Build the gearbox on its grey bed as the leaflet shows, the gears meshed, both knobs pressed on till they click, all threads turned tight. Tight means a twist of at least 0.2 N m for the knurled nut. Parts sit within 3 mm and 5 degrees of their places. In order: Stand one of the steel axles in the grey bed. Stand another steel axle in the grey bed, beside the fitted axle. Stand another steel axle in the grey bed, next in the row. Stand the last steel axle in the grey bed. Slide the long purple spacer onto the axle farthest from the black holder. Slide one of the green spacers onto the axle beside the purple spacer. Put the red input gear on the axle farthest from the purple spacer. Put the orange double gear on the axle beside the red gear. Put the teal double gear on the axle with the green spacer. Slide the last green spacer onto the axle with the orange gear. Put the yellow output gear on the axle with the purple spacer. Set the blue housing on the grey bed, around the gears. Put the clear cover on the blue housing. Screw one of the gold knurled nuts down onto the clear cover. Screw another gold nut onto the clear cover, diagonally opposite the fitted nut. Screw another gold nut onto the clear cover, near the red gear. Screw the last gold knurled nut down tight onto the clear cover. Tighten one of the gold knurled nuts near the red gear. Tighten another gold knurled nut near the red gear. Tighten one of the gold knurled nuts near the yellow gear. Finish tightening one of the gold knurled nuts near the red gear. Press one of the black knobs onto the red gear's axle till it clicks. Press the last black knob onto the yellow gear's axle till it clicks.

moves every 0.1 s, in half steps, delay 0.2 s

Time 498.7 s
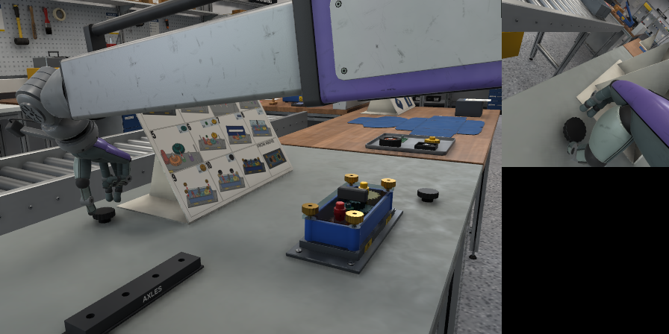C514 R430561432500600500530500595050t515515622i524580623m507580623r491532578l482532570e446507390

R503506500
R503502500m500495500
Rt500503500i500497500m500495500
Rt500503500i500494500m500495500
Rt500500499i500493500m499500500
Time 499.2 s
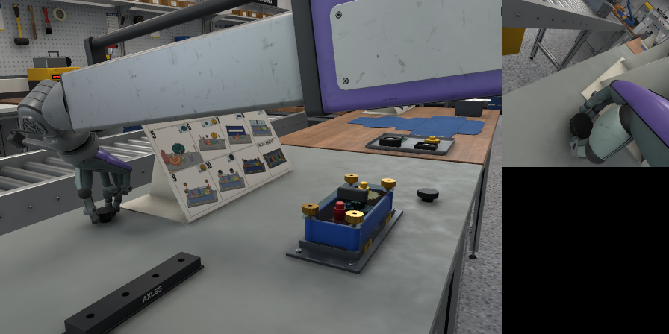C514 R430565432500600500530500595039t515523623i524578623m507575623r491532578l482532570e446511390

Ri500492500m500501500
Rt501507498i499496499m500497499
Rt502519495i499492498m500491497r500499496l501500498
Rt502521494i499492498m500490497l502499496
Rt502517496m500492498r500499496
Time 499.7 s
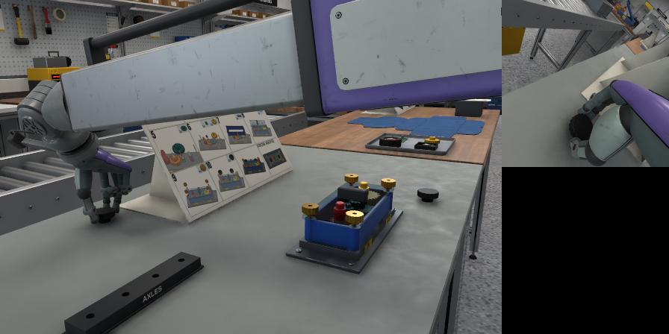C514 R430565432500600500530500595035t515523622i524572623m506573623r491532578l482532570e446511390

Rt502519495i498490499m499491498r500499496l502499496
R504492498t502522493i498488498m499489497r500499496l501499496
R504472496r500499496l501499496
R505448491r500499496l501499496
R512428476r500499496
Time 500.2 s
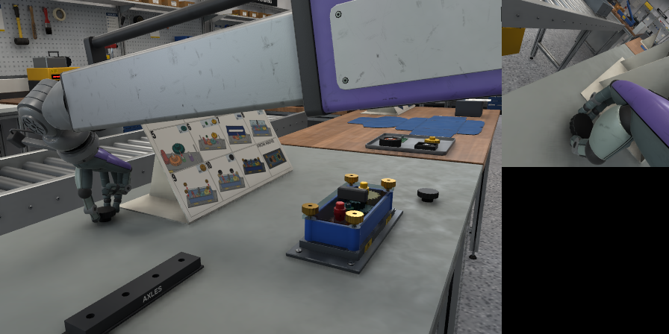C514 R430564432500600500530500595033t515525622i524572623m506572623r491530573l484530563e446511390

R522420460
R534420450r500499496l500501499
R547428448t502525491i499487497m500488496r500499496l500501499
R565440460t502528490i498485497m500486496r500500496l500501499
R581450478t503530489i498483497m500485495r500500496l500501499
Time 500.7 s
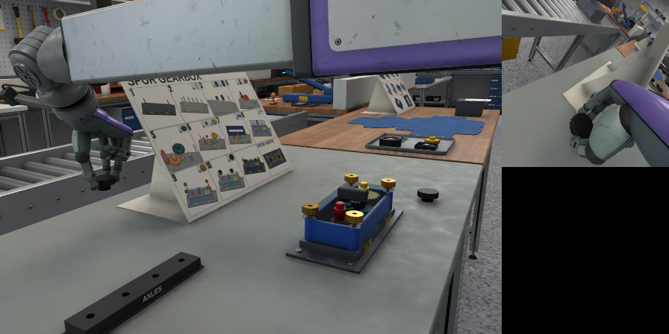C514 R435545423500600500530500595033t515525622i524572623m506572623r492529569l484530559e451495383

R592466499
R592478516t503530488r500500497
R588490526499500499500i498484496r500500497
R580500529
R559510525
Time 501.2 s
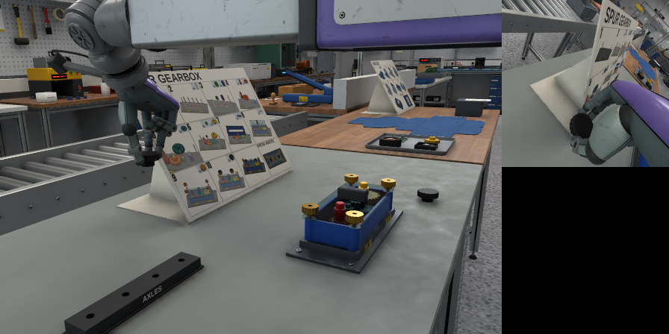C514 R457536421500600500530500595032t514525622i524571623m506572623r492528565l483531557e471486378

R534516516
R517510508
R507502501
hold
hold
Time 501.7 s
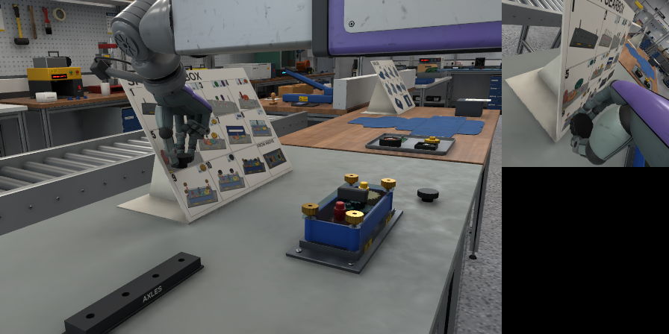C514 R468539426500600500530500595032t514525622i524571623m506572623r492528564l483531557e482488382

B499500500
B491499500
B476498500
B461497500
B453497500
B451497500
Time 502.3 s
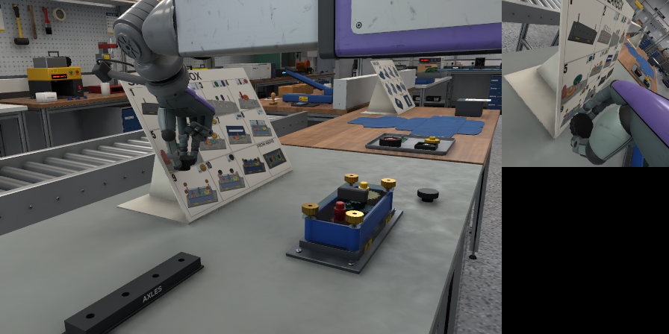C514 R470539423501600499530500595032t514525622i524571623m506572623r492528564l483531557e486488378

B456497500
B469498500
B485499500
hold
hold
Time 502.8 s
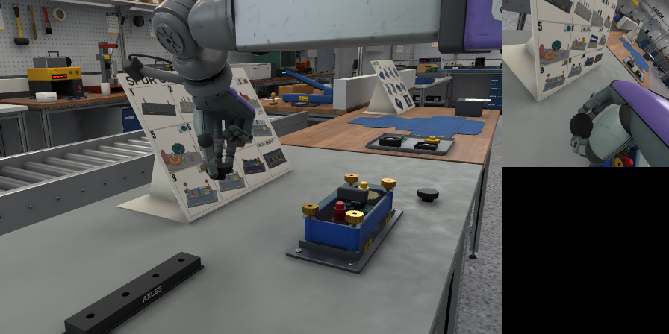C514 R486538405500600500530500595032t514525622i524571623m506572623r492528564l483531557e500488361

hold
hold
R516486498500490500500
R530478498500480500500
R542478496500474500500
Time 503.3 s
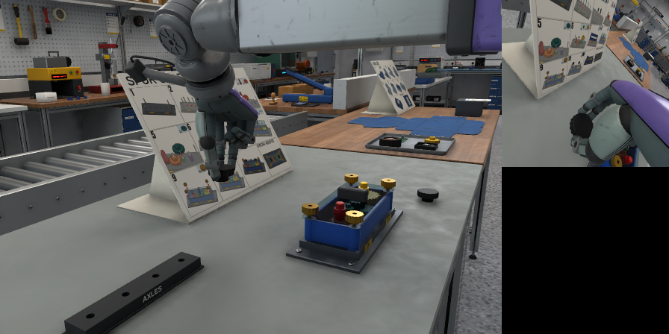C514 R486539404500600500530500595032t514525622i524571623m506572623r492528564l483531557e501488361

R548484496501468501500t504529488m500484494
R551492496501466501500
R551496496500466500500
R547498497500464500500
R544498497500464500500
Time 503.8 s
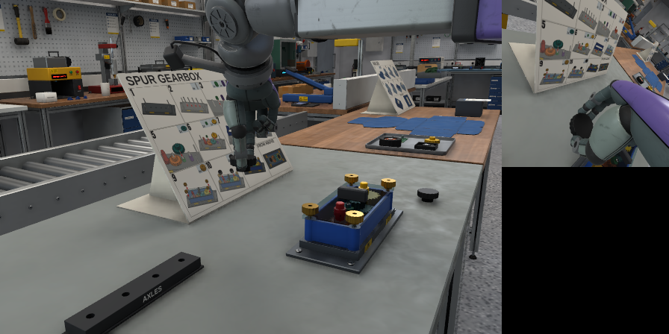C514 R496535404500600500505500600032t515525622i524571623m507572623r492528564l483531557e517485358

R542500496499466501500
R542500496499466501500
R544502497500466500500
R542504496500466500500
R541506497501464501500
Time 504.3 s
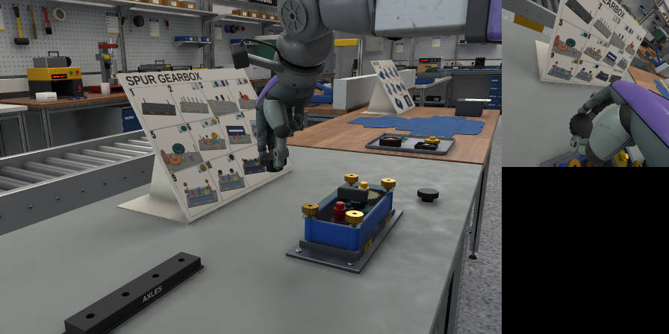C514 R508535403500600500472500596032t515525622i524571623m507572623r492528564l483531557e535485358

R541506497501464501500
R542506496500466500500
R542508496497466500500
R544512497497464500500
R544516497500464500500
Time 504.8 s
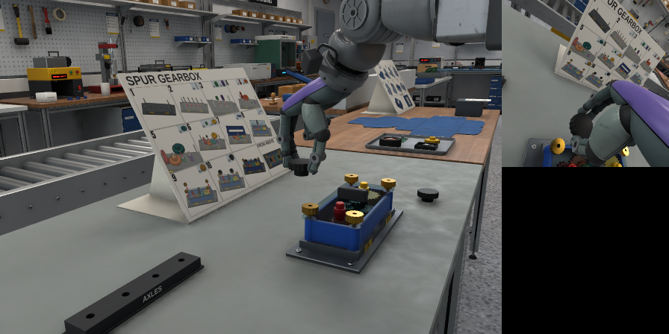C514 R518537402500600501443499582032t515525622i524571623m507572623r492528564l483531557e551486360

R544520497500468500500
R541524497500470500500
R530526498500476500500
R516524498500484500500
R507514498500492500500
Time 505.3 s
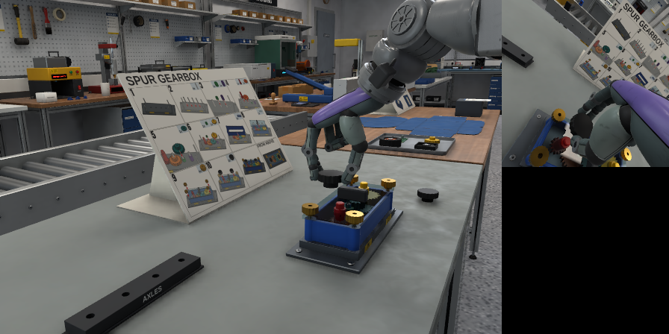C514 R529542401500600500420500561032t515525622i524571623m507572623r492528564l483531557e564490364

hold
hold
hold
Rt504529489i497483496
hold
R500500500
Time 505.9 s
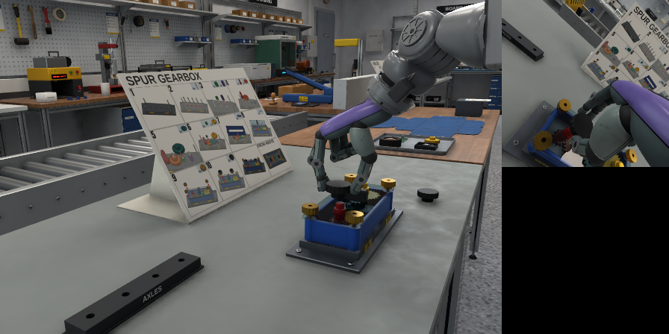C514 R531545401500600500416499554032t515525622i524571623m507572623r492528564l483531557e567493366

hold
R501500499
hold
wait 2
R500502500
R500506500499500499500
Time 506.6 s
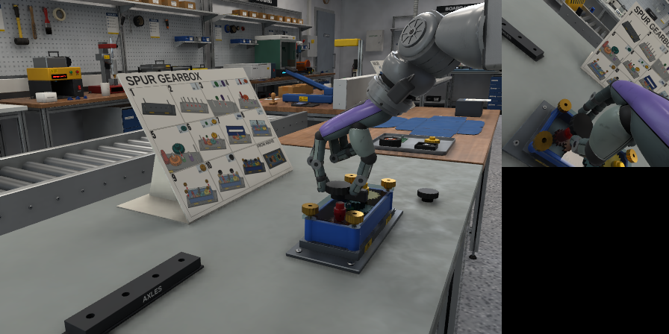C514 R531546401500600500416499554032t516525622i524571623m507571622r492528564l483531557e567493366

R500508500
R503508500
R503508500
R501508499
R501510499
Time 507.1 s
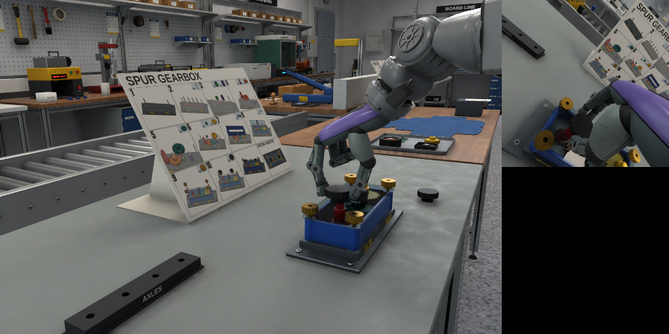C514 R531547401500600500416500554032t516525622i524571623m507571622r492528564l483531557e566495366

R501514499
R500518500
R500520500
R501522499t503530488i498484496m499485495
R500500500
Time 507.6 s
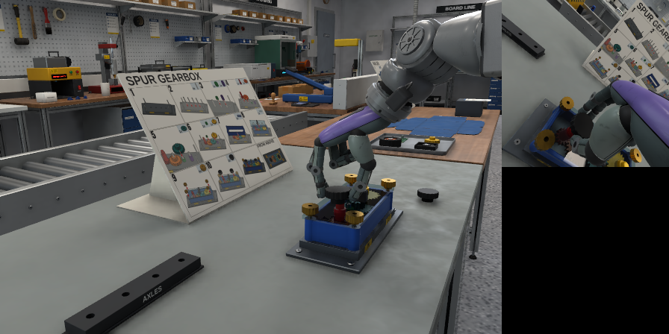C514 R531548401500600500416500554032t515525621i524571623m507572622r492528564l483531557e566495366

hold
hold
hold
hold
hold
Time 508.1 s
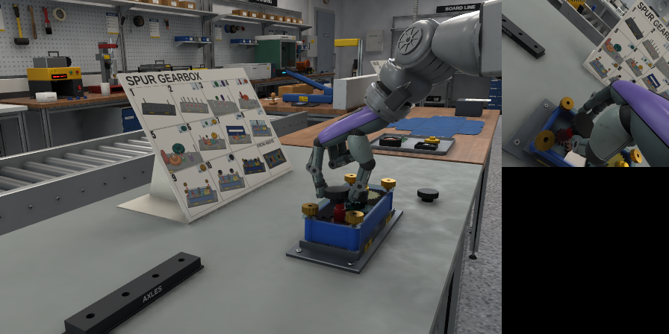C514 R531548401500600500416500554032t515525621i524572623m506572622r492528564l483531557e566495366

R503502500
R503506500
R501508499
R501512499
R501516499
R501518499
R501522499
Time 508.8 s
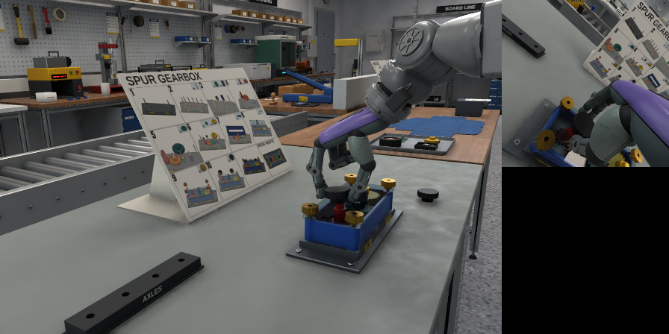C514 R531548401500600500416500554032t515526621i524572623m506573623r492528564l483531557e566496366

R501524499
R501524501
Rt503524491
Rt502521493i498487498m500489497
Rt503524491i498486497m500487496
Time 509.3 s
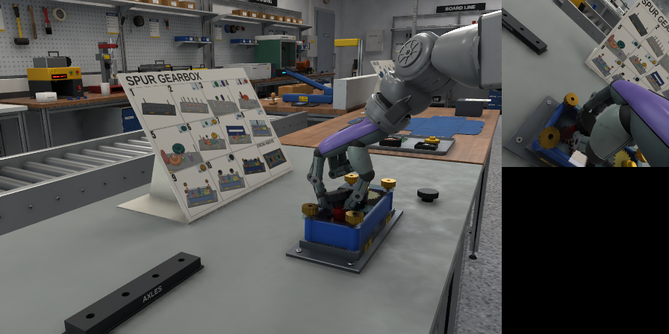C514 R531552401500600500416500554024t515530620i524569622m506570622r492528564l483531557e566498366

hold
R501500501
hold
hold
R501500499
Rt501520493i499489498m500490497
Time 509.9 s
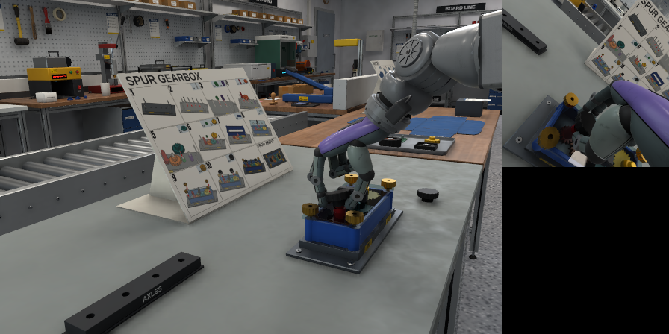C514 R531552401500600500416500554024t515530620i524569622m506569622r492528564l483531557e566498366

Rt500508498i500496500m500496499r500500499l501500500
R503502500t501500500i500501500m500501500r499500500l501500500
Rt500499500r499500500l500500501
Ri499501500m500501500r500500499l500500501
Rt500499500m500501500r500500499
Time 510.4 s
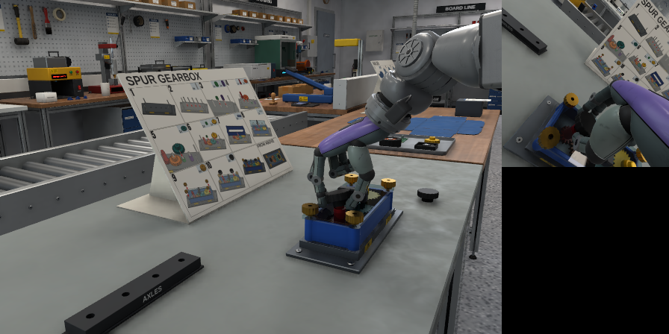C514 R531552401500600500416500554026t515529621i524570623m506570622r492528565l483531556e566498366

Rt500497500i500503500m500503500
Rt500492500i500506500m500507500r500500503l500500502
Rt500488501i500511500m500510500r500501506l500499506
Rt500488501i500510500m500509500l500500507
Rl500501510
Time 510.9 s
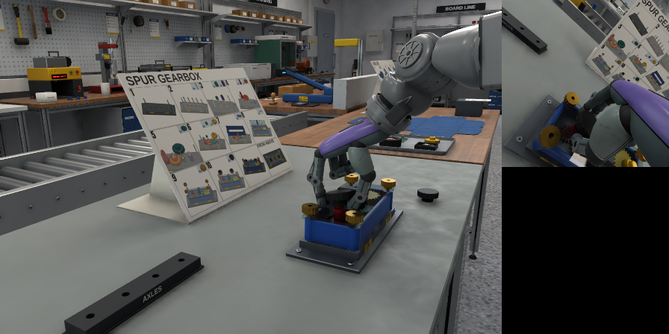C514 R531552401500600500416500554033t515525621i524573623m506574622r492528565l483531557e566499366

Ri500502500r499502505
Rt500498500r499502505
Rr500501503l500501503
Rr500501503l500501502
Rl500501502
